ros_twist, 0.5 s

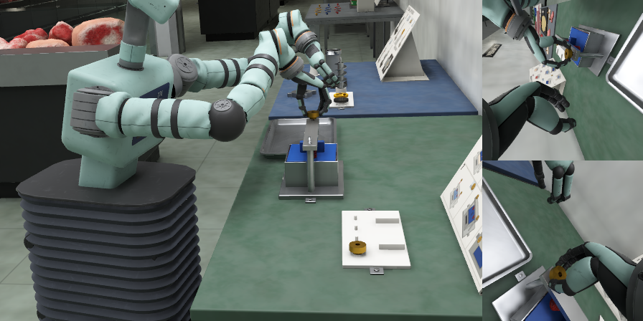R 548 100 152, -1 -1 -100, 91 42 -1, 24, tips 13 21 104, 20 56 105, 5 59 105. L 573 257 199, 58 20 -79, -34 94 0, 22, tips 13 -22 105, 20 -56 105, 6 -57 106. Base. Camera 891 -1468 558, -31 90 -31, 95 31 -6

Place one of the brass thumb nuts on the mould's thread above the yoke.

right_twist: {linear: {x: 0.000, y: 0.000, z: 0.000}, angular: {x: 0.00, y: 0.00, z: 0.00}}
right_gripper: {position: 0.040}
right_thumb: {thumb_x: -0.001, thumb_y: -0.047, thumb_z: 0.009}
right_index: {index_x: 0.002, index_y: 0.032, index_z: 0.004}
right_middle: {middle_x: 0.001, middle_y: 0.032, middle_z: 0.007}
left_twist: {linear: {x: 0.000, y: 0.000, z: 0.000}, angular: {x: 0.00, y: 0.00, z: 0.00}}
left_gripper: {position: 0.022}
left_thumb: {thumb_x: 0.000, thumb_y: 0.000, thumb_z: 0.000}
left_index: {index_x: 0.000, index_y: 0.000, index_z: 0.000}
left_middle: {middle_x: 0.000, middle_y: 0.000, middle_z: 0.000}
cmd_vel: {linear: {x: 0.000, y: 0.000}, angular: {z: 0.000}}
